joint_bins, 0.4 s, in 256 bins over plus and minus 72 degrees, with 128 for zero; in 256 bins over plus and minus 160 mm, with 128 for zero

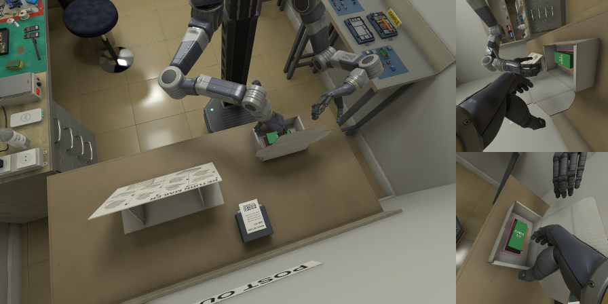R joints 35 80 -78 87 87 -72 -28, 520 -75 144, 8 -14 -99, 26 96 -12, 80, tips 15 -1 124, 21 94 126, 4 94 126, -12 95 122, -28 94 107. L joints 37 43 -30 93 81 -86 -116, 559 142 211, 79 -37 -50, 42 91 0, 80, tips 15 1 125, 21 -94 125, 4 -94 126, -13 -95 122, -27 -94 107. Torso joints 589. Base. Camera 858 -378 983, -33 13 -94, 28 96 3

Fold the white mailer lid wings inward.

143 115 135 129 140 134 67 211 128 128 128 128 128 128 128 128 128 128 128 128 128 128 128 130 115 126 124 124 131 113 213 128 128 128 128 128 128 128 128 128 128 128 128 128 128 128 127 128 128 128
